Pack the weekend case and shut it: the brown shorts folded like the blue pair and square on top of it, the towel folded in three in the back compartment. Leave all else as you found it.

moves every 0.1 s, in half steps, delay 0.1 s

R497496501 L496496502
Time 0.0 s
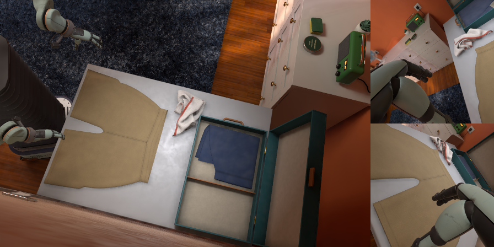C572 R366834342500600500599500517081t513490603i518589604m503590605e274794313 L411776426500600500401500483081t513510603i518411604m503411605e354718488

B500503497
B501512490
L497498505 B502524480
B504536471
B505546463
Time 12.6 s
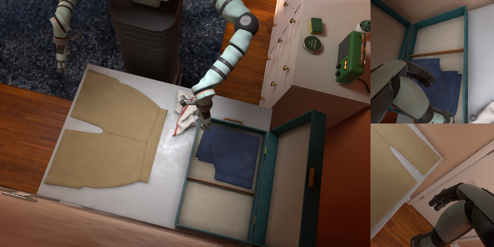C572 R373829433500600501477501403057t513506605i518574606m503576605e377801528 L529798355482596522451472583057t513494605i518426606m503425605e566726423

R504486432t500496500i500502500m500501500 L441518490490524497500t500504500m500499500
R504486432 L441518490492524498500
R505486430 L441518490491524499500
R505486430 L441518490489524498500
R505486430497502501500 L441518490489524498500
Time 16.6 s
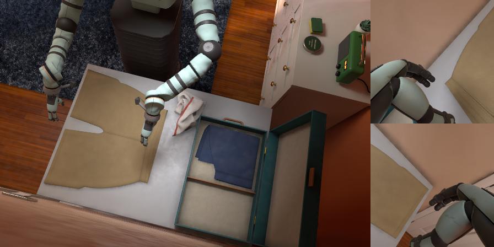C572 R378814367500600500475500403060t513503605i518576606m503576605e381791461 L475814342500600499525501597061t513497605i518424605m503424605e536748409

Re498528480 Le510512492
Re498530480 Le510512492
Re499530478 Le510512492
Re498528476 Le510514492
Re498528476 Le508514491
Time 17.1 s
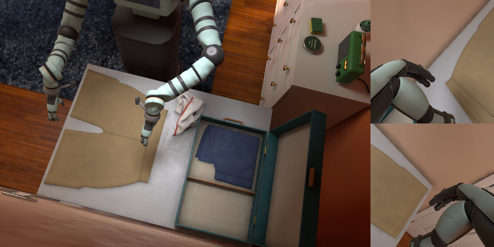C572 R378814367500600500475500403060t513503605i518576606m503576605e380801457 L475814342500600499525501597061t513497605i518424605m503424605e540753407

Re499528474 Le507514492
Re502528473 Le507516492
Re503526472 Le505516491
Re503526472 Le505516491
Re503526469 Le505516491
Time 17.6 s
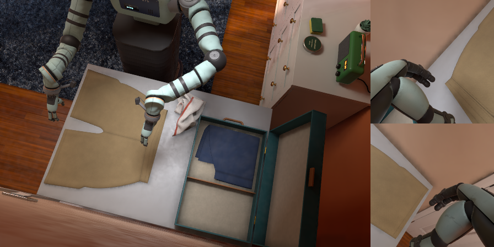C572 R378814367500600500475500403060t513503605i518576606m503576605e380811452 L475814342500600499525501597061t513497605i518424605m503424605e543758405

Re504526467 Le505518491
Re505526465 Le503520490
Re506524464 Le503520490
Re508524463 Le503520490
R501502503e511524462 Le502520489
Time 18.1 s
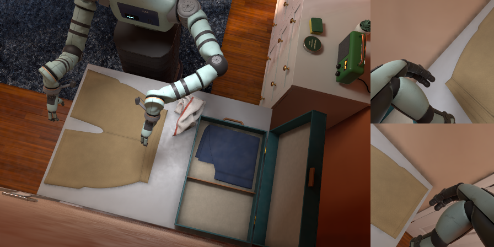C572 R378814367500600500475500403060t513503605i518576606m503576605e381821444 L475814342499600499525501597061t513497605i518424605m503424605e545764403

Re511518467 L501502503e501518491
Re509512470 Le498516492
R501502503e508506475 Le497512493
Re508506479 L501504503e497512493
Re507502481 L499504502e496508495
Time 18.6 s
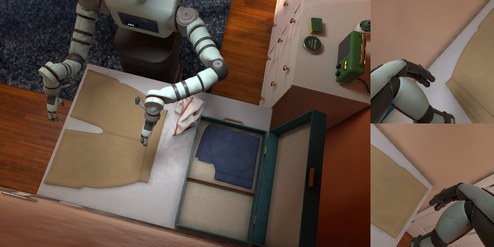C572 R378814367500600500475500403060t513503605i518576606m503576605e384828437 L475814342499600499525501597061t513497605i518424605m503424605e547769401

Le494508494
R500504500
L501504503
hold
R500504504
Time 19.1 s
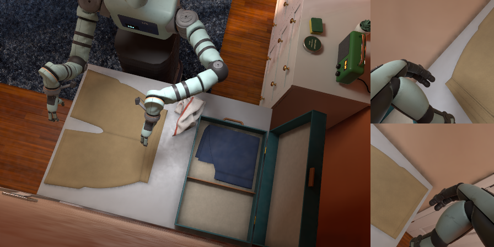C572 R378814366500600500475500403060t513503605i518576606m503576605e386829434 L475814342500600499525501597061t513497605i518424605m503424605e547771401

hold
hold
hold
Re472492499
Re430482511
R499502502e403466521
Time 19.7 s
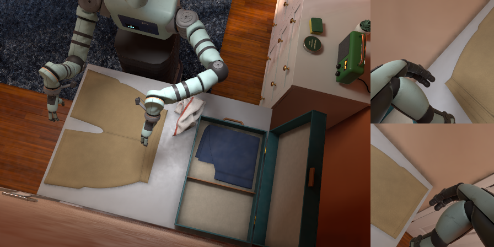C572 R378814366500600500475500403060t513503605i518576606m503576605e383829435 L475814342500600500525501597061t513497605i518424605m503424605e547771401

Re397450526
Re402438530
Re414426530
R501502503e426418530
Re437412527
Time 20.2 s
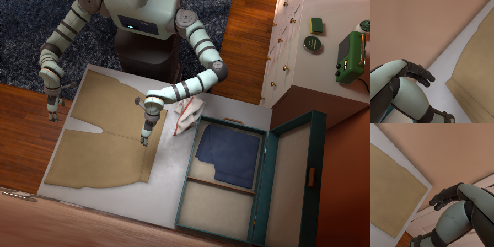C572 R378814366499600500475500403060t513503605i518576606m503576605e357816442 L475814342500600499525501597061t513497605i518424605m503424605e547771401

Re450410524
Re463408522
Re473408521
Re482410517
R501500503e492414514
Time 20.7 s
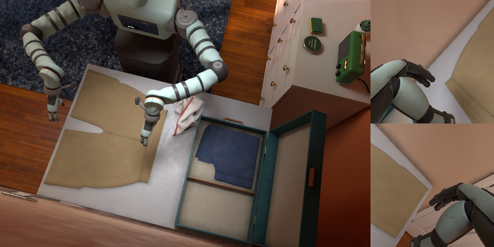C572 R378815366500600500475500403060t513503605i518576606m503576605e343788451 L475814342500600500525501597061t513497605i518424605m503424605e547772401

Re500418512
Re506428509
hold
R500500504
hold
